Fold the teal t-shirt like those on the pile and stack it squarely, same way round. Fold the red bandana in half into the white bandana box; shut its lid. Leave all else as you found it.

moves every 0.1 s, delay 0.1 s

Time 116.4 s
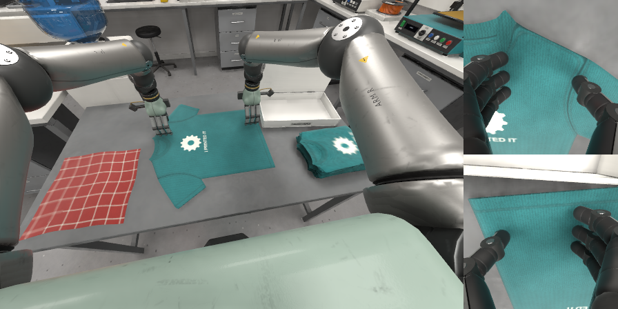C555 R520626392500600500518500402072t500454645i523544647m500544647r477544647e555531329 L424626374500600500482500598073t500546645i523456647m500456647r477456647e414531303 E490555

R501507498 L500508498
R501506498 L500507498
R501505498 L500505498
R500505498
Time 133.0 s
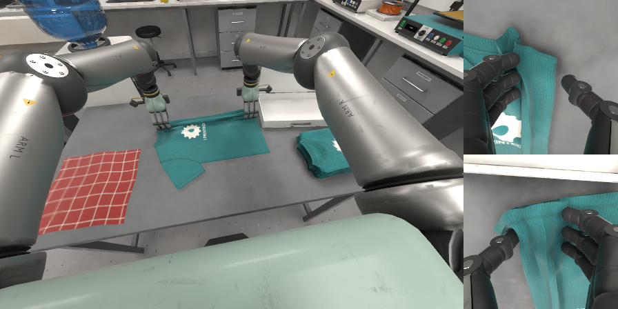C555 R519626399500600500518500402047t500467645i523532647m500531646r477532647e544536328 L421626381500600500482500598048t500534645i523468647m500468647r477468647e423536306 E490555

L500498499
R501498498
L501498498
R501496498 L500496498
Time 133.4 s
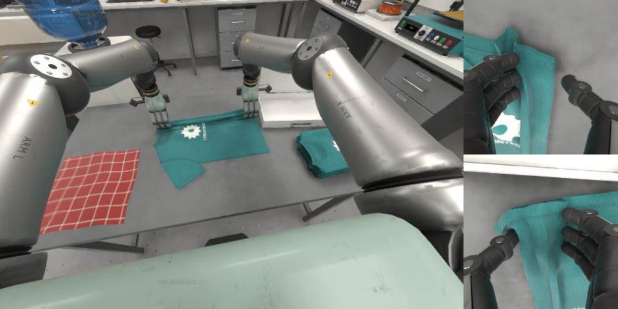C555 R519626400500600500518500402047t500467645i523532647m500531646r477532647e544536328 L421626382500600500482500598048t500534645i523468647m500468647r477468647e424536306 E490555

R501493498 L500493498
R501489498 L500489497
R501486497 L500486497
R501486496 L500486497
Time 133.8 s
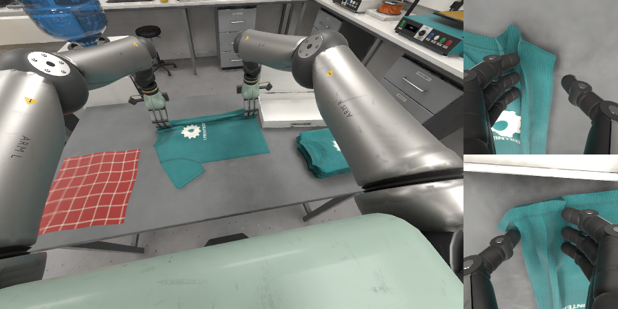C555 R519622400500600500518500402047t500467645i523532647m500531646r477532647e544534328 L421622382500600500482500598048t500534645i523468647m500468647r477468647e424534306 E490555

R501485496 L501485496
R501484494 L501484494
R502484491 L501484491
R503482489 L501482489
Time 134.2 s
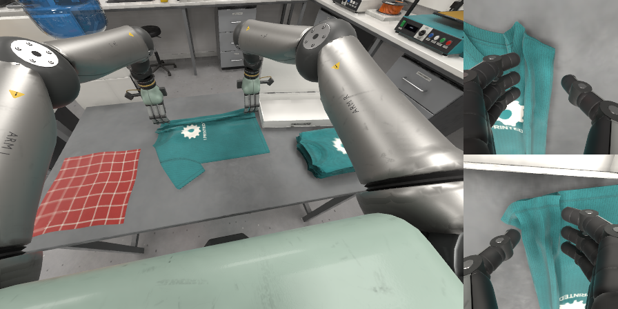C555 R519616399500600500518500402047t500467645i523532647m500531646r477532647e546529327 L422616381500600500482500598048t500534645i523468647m500468647r477468647e422528304 E490555

R503481487 L502481486
R503479485 L502479485
R502482486 L502481486
R501490491 L501489491
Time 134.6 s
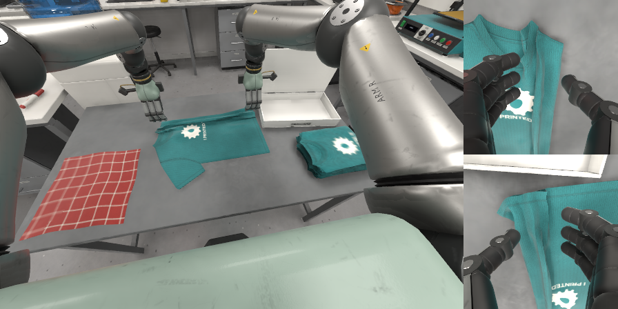C555 R520608394500600500518500402047t500467645i523532647m500531646r477532647e553521326 L422607376500600500482500598048t500534645i523468647m500468647r477468647e416521300 E490555

hold
hold
hold
R503501489t500502500i500497500m500498500r500498500 L502501489t500498500i500502500m500502500r500503500
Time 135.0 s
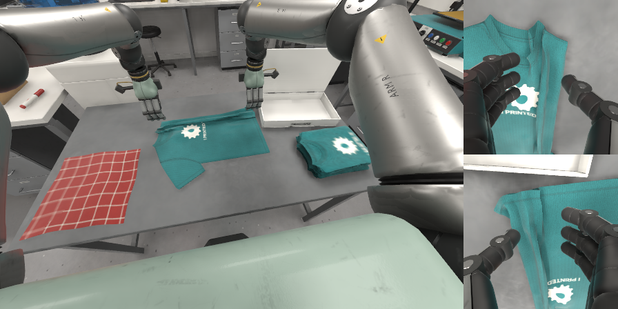C555 R520606393500600500518500402047t500467645i523532647m500531646r477532647e554521326 L422606375500600500482500598048t500534645i523468647m500468647r477468647e416520300 E490555

R505503480i500498500m500499500r500499500 L504503479i500501500m500501500r500501500
R506504475t500508498i500496499m500496499r500496499 L505504473t500492498i500505499m500505499r500504499
R506506474t500502500i500498500m500498500r500498500 L506505472t500498500i500502500m500502500r500502500
R506508472t500505500i500497500m500497500r500497500 L505508470t500496500i500503500m500503500r500503500
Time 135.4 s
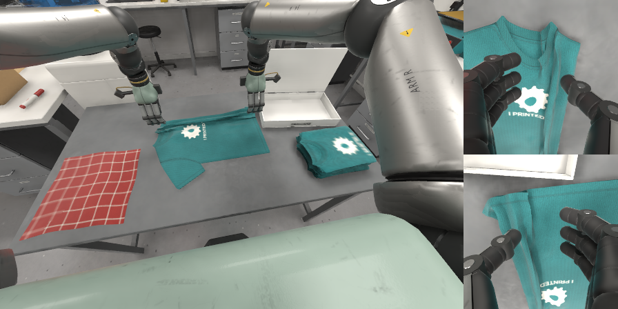C555 R522608385500600500518500402041t500471644i523529646m500529646r477529646e566518325 L424608366500600500482500598041t500530644i523471646m500471646r477471646e405518295 E490555

R506509472t500499501i500500501m500500501r500500501 L505509470t500491498i500505499m500505499r500506499
R506509472i500501500 L506509471t500501501i500500501m500500501r500500501
R506510473i500501500 L506509471i500498500m500499500r500499500
R506511476 L505510474
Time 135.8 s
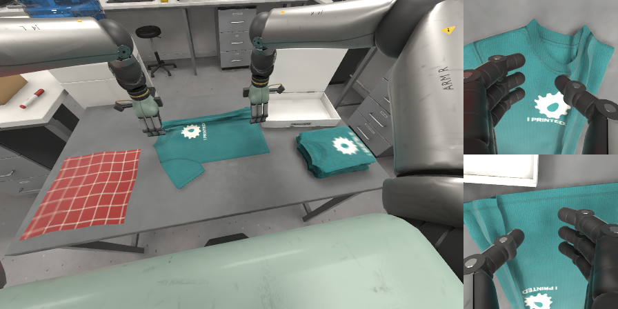C555 R525612374500600501518501402040t500471645i523528647m500529647r477529647e577519323 L427612354500600500482500598035t500526644i523473646m500473646r477473647e395519289 E490555

R504512479r500499500 L504512478i500499500m500499500
R503513483 L503513483r500499500
R503514486 L503514486
R503515488 L502515488
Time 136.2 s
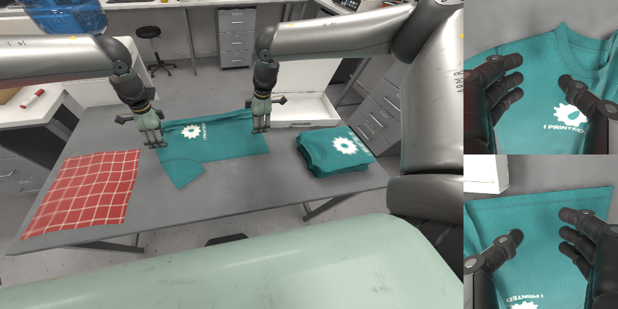C555 R526618366500600501518501402041t500471645i523528647m500529647r477529647e583522323 L428618346500600500482500598040t500530645i523472647m500472647r477472646e390522287 E490555

R502515490 L502515490
R501514493 L501514493e500505502
R501513495 L501513495
R501511497 L500510497
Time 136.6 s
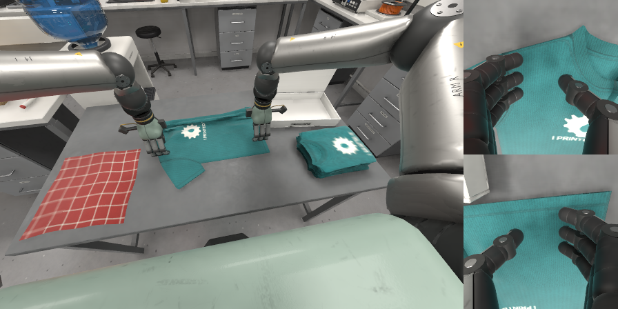C555 R527624362500600500518500402041t500471645i523528647m500529647r477528647e584525323 L429624342500600500482500598040t500530645i523472647m500472647r477472646e389524287 E490555

R501508498 L500509498
R500506499 L500506499
R500505499 L500505499
R500504499 L500504499
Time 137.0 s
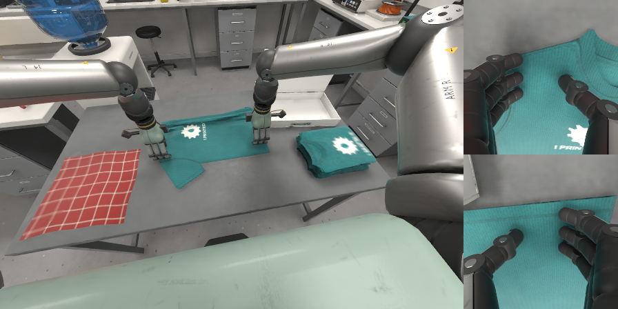C555 R527628362500600500518500402041t500471645i523528647m500529647r477528647e584527324 L429628342500600500482500598040t500530645i523472647m500472647r477472646e389526287 E490555

R500505499 L500503500
R500505499500500500500t500499500
Rr500501500
hold
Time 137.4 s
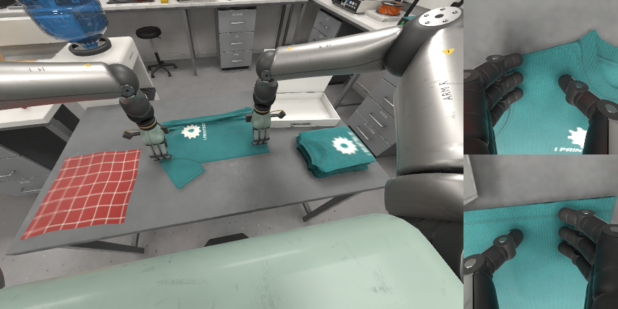C555 R527628362500600500518500402041t500470645i523528646m500528647r477528646e584527325 L429629342500600500482500598040t500530645i523472647m500472646r477472646e389527288 E490555

Ri500501500 Lm500499500
Rt500501500i500499500m500498500r500499500 Lt500498500i500502500m500501500r500501500
R500504499t500505500i500495500m500495500r500496500 Lt500495500i500505500m500504500r500504500
R500503499 Lt500495500
Rm500495500 Lt500495500i500505500m500504500r500504500
Rt500504500i500496500m500496500r500496500 Lt500495500i500505500m500504500r500504500
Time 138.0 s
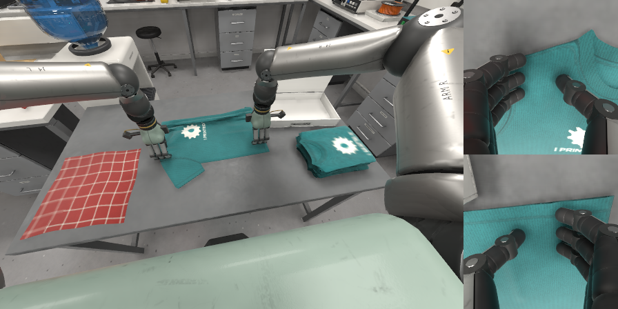C555 R527628362500600500518500402033t500474645i523524646m500524646r477525646e584527325 L429629342500600500482500598033t500526645i523476647m500475646r477475646e389526288 E490555

Rt500504500i500496500m500496500 Lt500495500i500505500m500504500r500504500
Rt500504500i500496500m500496500r500497500 Lt500495500i500505500m500504501r500504501
Rt500504501i500496501m500496501r500497501 Lt500495500i500505500m500504501r500504501
Rt500504501i500496501m500496501r500497501 Lt500495500i500505500m500504500r500504500
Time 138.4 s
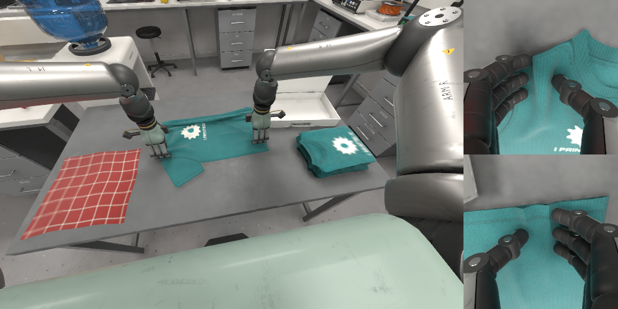C555 R527628362500600500518500402025t500477645i523520646m500520646r477521646e584527325 L429629342500600500482500598023t500521645i523482647m500479647r477479647e389526288 E490555

Rt500504500i500496500m500496500r500497500 Lt500495500i500505500m500505500r500505500
Rt500505500i500495500m500495500r500496500 Lt500495500i500505500m500505500r500505500
Rt500506500i500495500m500495500r500496500 Lt500495500i500505500m500504500r500504500
Ri500495500m500495500r500496500 Lt500495500i500505500m500504500r500504500
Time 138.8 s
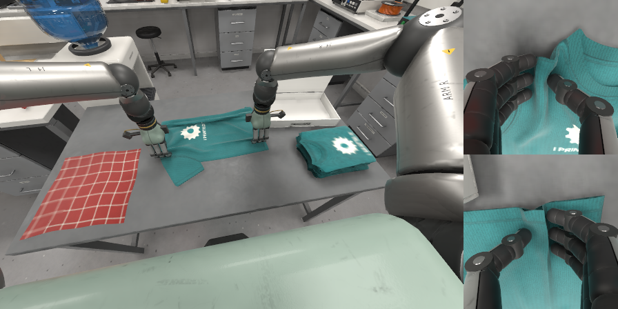C555 R527628362500600500518500402016t500482645i523514647m500515646r477517646e584527324 L429629342500600500482500598013t500515645i523488647m500485646r477485646e389526288 E490555

Rt500505500i500495500m500495500r500496500 Lt500495500i500505500m500504500r500504500
Rt500505500i500495500m500495500r500496501 Lt500495500i500505500m500504500r500504500
Rt500505500i500495500m500495500r500496501 Lt500495500i500505500m500504501r500504501
Rt500505500i500495500m500495500r500496500 Lt500495500i500505500m500504501r500504501
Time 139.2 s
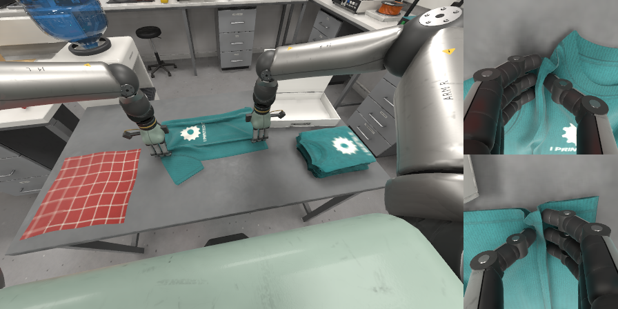C555 R527628362500600501518501402005t500487645i523508646m500510646r477512646e584527324 L429629342500600500482500598004t500511645i523493647m500489646r477489646e389526288 E490555

Rt500505500i500495500m500495500r500495500 Lt500495500i500506500m500505500r500505500
Rt500505500i500495500m500495500r500495500 Lt500494500i500506500m500506500r500506500
Rt500501500i500495500m500495500 Lt500498499i500505499m500502499r500506499
R501504499t500500499i500495500m500499499r500495500 Lr500506500
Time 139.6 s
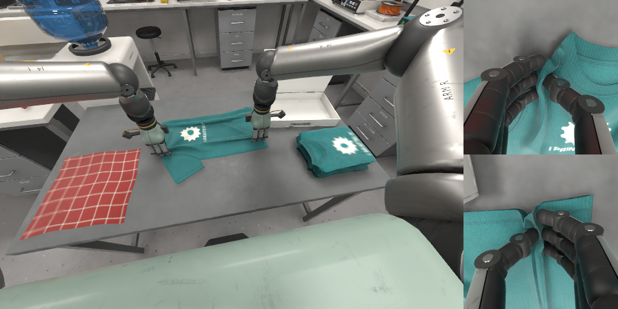C555 R527628362500600501518501402001t500489646i523504647m500507647r477507647e584527325 L429628342500600500482500598002t500510647i523497648m500490648r477494647e389526288 E490555

Rr500495500 Lt500495498m500504498r500501499
Rr500495500 Lt500486494i500507496m500508497r500505497
Rt500502499r500500499 Lt500477489i500512494m500513495r500509495
Rt500512495i500494497m500494498r500496498 Lt500472484i500515492m500517493r500513494
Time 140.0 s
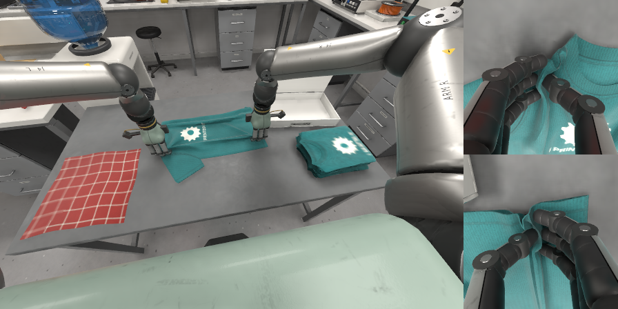C555 R527628362500600500518500402002t500488645i523501647m500507646r477503646e584527325 L429629342500600500482500598001t500509646i523499646m500490647r477497646e389526288 E490555

Rt500520490i500490494m500489495r500492495 Li500514493
Rt500525486i500488493m500486494r500489494
Rr500491495 Lr500507496
Rt500523487i500494497 Li500505497
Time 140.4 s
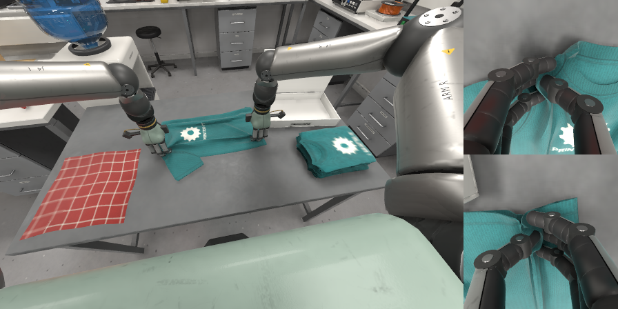C555 R527628362500600500518500402000t500491644i523492642m500509646r477498643e584527324 L429629342500600500482500598001t500507645i523510641m500489647r477501644e389526288 E490555

Li500502499
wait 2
R501496499500500500500 L499496499
R502490500e499492498 L499489501501499500500
R502484501501500500500 L498483503
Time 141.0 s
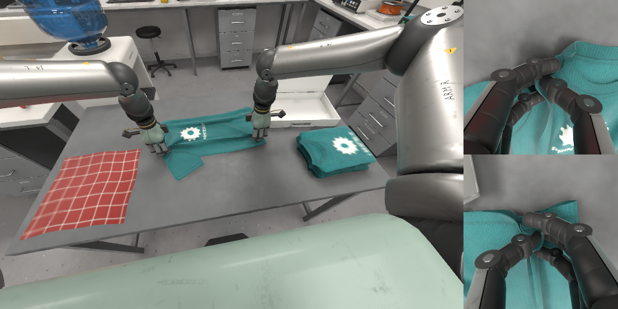C555 R527626362500600500518500402000t500493643i523490641m500510647r477497643e584525323 L429627342500600501482499598000t500505645i523511641m500488648r477501644e389525287 E490555

R501480501502500500500 L498480503501500500500
R501478502 L498479503502500501500
R501478502502500501500t500518489 L498479503502500501500
R501477501503500501500 L498477503502500501500
